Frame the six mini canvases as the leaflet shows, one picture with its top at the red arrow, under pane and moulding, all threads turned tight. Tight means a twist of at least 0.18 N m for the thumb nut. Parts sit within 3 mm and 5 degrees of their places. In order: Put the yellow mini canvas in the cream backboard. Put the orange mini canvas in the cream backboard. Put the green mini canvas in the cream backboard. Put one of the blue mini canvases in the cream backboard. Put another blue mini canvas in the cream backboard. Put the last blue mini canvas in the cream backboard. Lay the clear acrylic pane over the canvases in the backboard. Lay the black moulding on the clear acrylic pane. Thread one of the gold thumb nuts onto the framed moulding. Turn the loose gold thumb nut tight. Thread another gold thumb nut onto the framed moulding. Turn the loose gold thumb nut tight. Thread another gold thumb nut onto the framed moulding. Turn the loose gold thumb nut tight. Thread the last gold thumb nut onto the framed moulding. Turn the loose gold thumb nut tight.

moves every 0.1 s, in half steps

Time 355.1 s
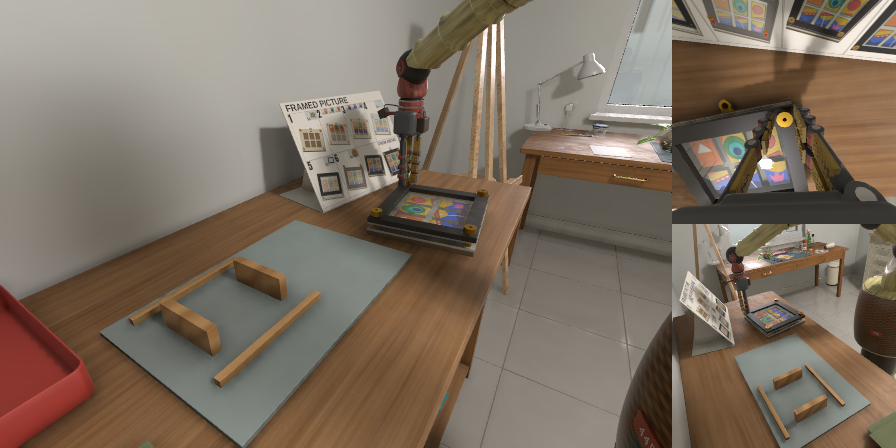C527 R548576480500600500559500581031e591468392

R502436497
R507424490500500500540
R511416476500500500540
R519418457500500500540
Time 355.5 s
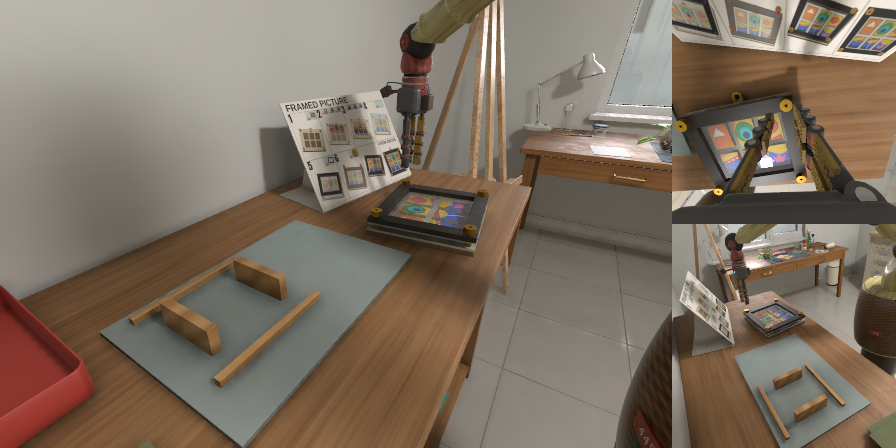C527 R549562477500600500559500581032e593459388

R533424430500500500540
R543430411500500500540
R549432398498500499540
R551434397498500499538
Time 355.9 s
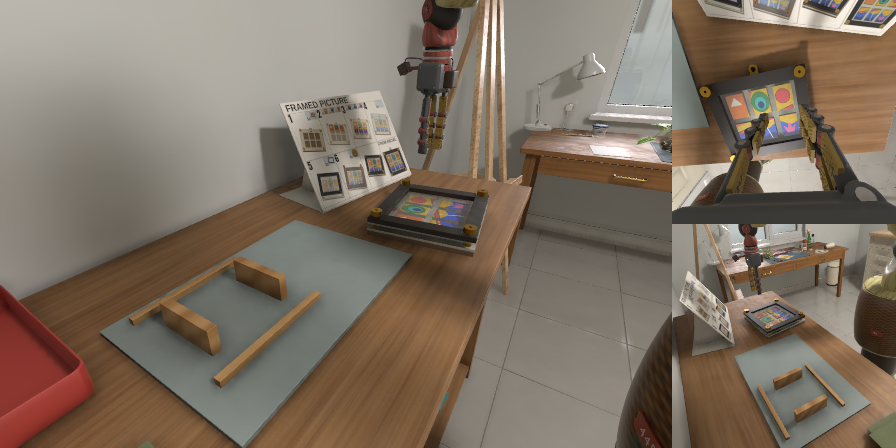C527 R558548459500600501559499581054e599439374

R547440402
R544446409
R534458431
R523470452
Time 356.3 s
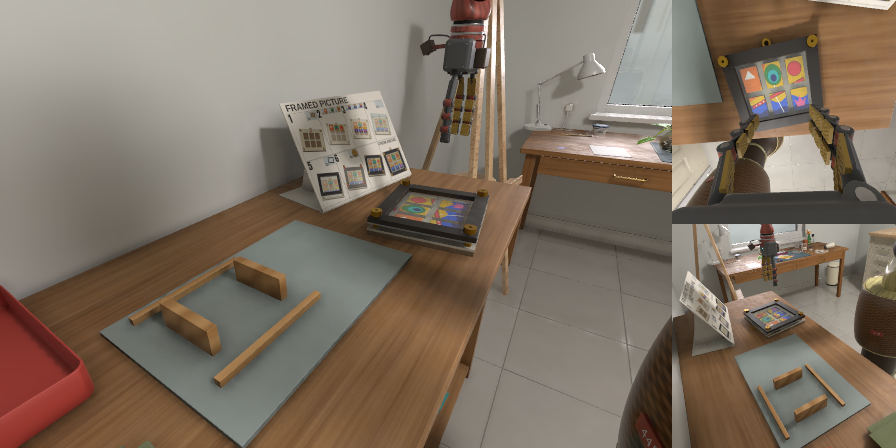C527 R566539443499600502559499581080e607425359

R511486476
hold
hold
Re498516506
